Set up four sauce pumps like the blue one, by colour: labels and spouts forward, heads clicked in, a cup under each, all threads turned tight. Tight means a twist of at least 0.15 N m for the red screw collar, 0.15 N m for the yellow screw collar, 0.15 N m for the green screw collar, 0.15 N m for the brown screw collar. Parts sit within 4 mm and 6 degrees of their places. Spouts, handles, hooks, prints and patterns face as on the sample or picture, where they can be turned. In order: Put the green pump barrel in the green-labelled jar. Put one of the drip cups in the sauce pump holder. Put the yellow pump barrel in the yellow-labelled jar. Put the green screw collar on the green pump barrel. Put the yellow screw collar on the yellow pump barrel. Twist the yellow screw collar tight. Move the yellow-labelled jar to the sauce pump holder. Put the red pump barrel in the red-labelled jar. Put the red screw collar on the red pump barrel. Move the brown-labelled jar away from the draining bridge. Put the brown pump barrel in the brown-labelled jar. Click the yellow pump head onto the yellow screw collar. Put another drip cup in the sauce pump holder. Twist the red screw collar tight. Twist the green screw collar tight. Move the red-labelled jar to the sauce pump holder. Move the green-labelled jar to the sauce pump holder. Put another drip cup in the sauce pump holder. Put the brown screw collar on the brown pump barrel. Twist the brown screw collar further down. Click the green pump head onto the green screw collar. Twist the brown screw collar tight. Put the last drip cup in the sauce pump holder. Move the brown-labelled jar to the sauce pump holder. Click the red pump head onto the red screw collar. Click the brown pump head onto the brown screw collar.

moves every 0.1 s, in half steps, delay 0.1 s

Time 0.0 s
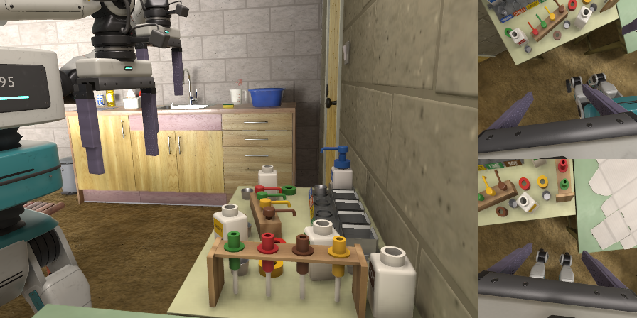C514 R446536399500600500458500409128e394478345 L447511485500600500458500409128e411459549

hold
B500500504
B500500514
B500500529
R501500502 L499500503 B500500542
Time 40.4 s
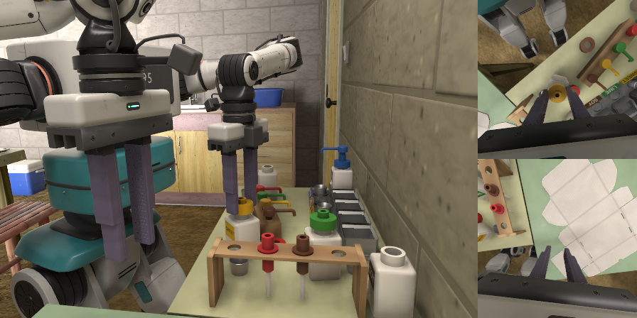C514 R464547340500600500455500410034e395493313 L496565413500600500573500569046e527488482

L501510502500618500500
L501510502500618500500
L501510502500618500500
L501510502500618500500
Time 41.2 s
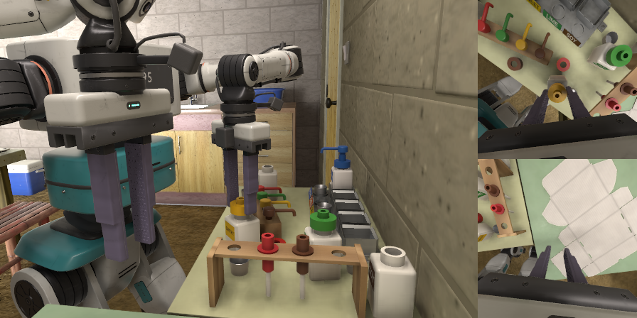C514 R464547340500600500455500410034e395493313 L496565413500600500552500415046e528492481

L503510501500618500500
L503510501500618500500
L502510499500618500500
L502510499500618500500e503510503
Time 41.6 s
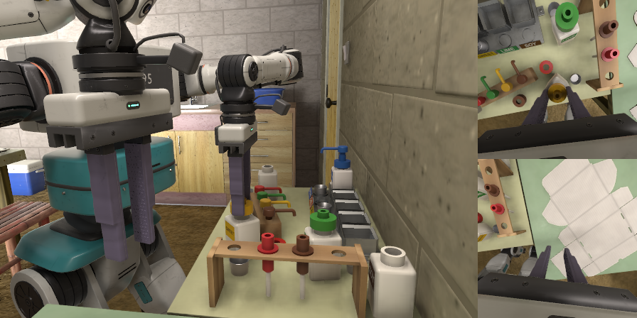C514 R464547340500600500455500410034e395493313 L496565413500600500466500406046e528495481

L500510500498618501500e500504500
L500510500500618500500
L500508500500618500500
L500504500501610502512
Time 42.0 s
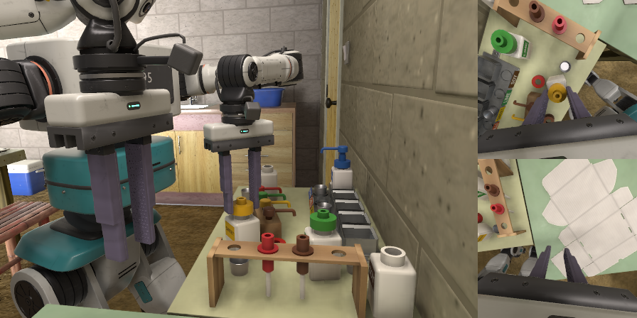C514 R464547340500600500456500410034e395493313 L496565413500600500405501468046e528495481

L500504500501568502500
L500504500500524500500
hold
hold
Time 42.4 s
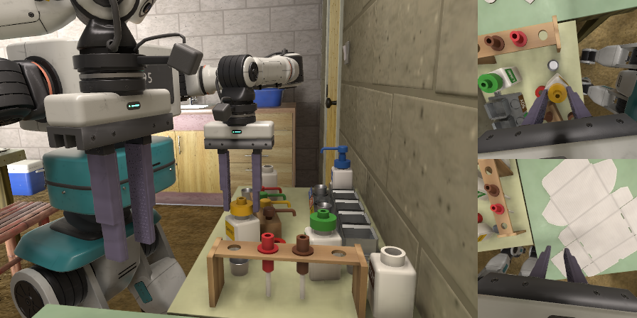C514 R465547340500600500455500410034e395493313 L496565413500600500402500519048e528497481

hold
hold
hold
L500498500500450500500
L500498500500402500500
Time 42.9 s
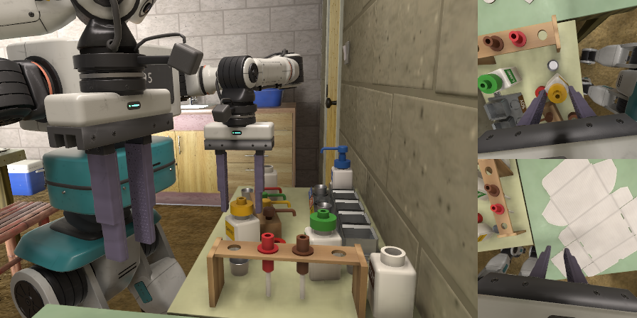C514 R465547340500600500455500410034e395493313 L496566413500600500401500515058e528497481

L500498500500386500500
L500498500500384500500e501488504
L500498500500384500500
L501500502500386500500
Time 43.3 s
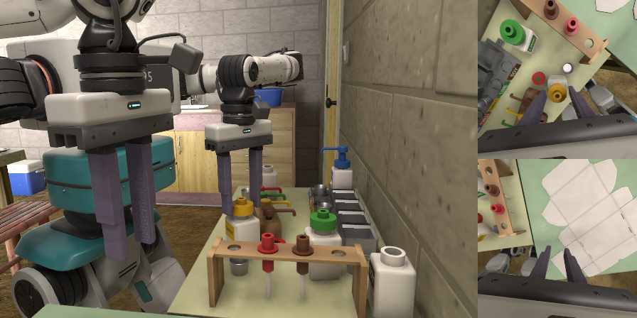C514 R465547340500600500455500410034e395492313 L496565413500600500425500434058e528495481

L500502500500386500500
L502500499500384500500
L500500500500384500500e498488501
L500500500500384500500
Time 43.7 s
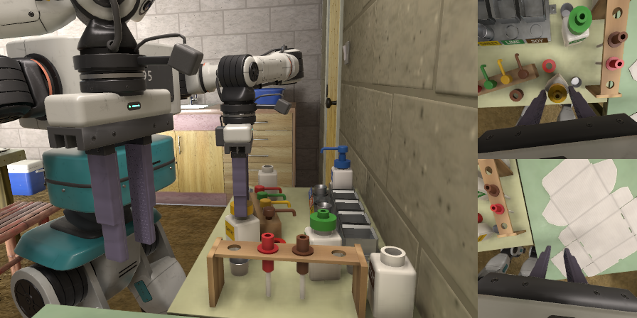C514 R465547340500600500455500410034e395492313 L497565413500600500504500400058e528494481

L500500500500386500500
L500500500500386500500
L500500500500384500500
L500500500500384500500e498486501
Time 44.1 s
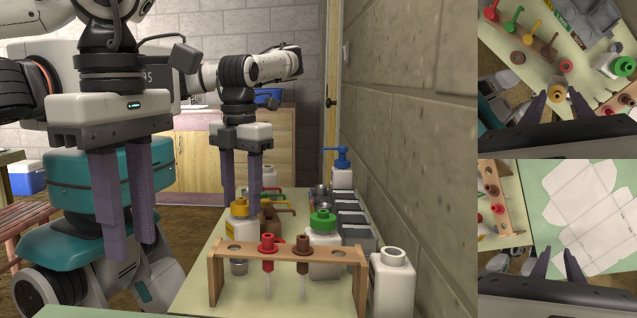C514 R465547340500600500455500410034e395492313 L496565414500600500579500439058e528492481

L500500500500386500500
L500500500500386500500
L500500500500384500500
L500500500500384500500
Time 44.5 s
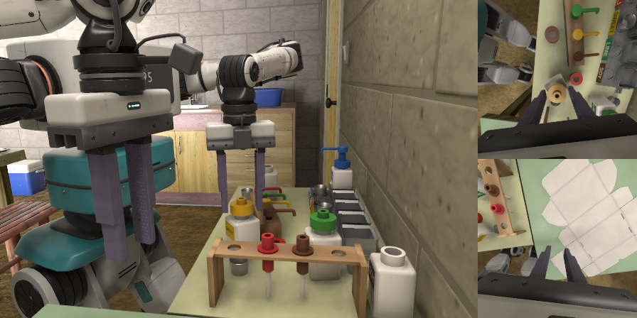C514 R465547340500600500455500410034e395492313 L496565413500600500597500523058e527490481

L500500500500384500500e496482499
L500500500500384500500
L498500501500386500500
L500500500500386500500
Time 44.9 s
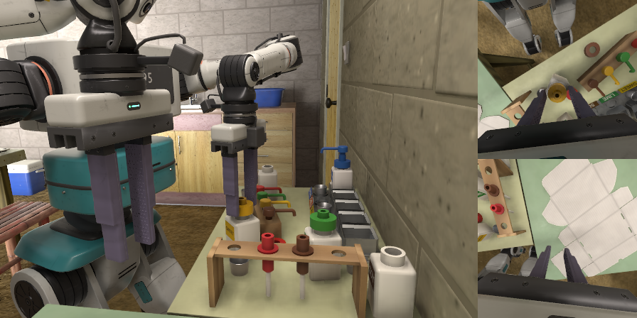C514 R465547340500600500455500410034e395493313 L496565413500600500544500590058e527486482

L500500500500384500500
L500500500502384499500
L500500500502386499500
L500500500500394500480e496482499
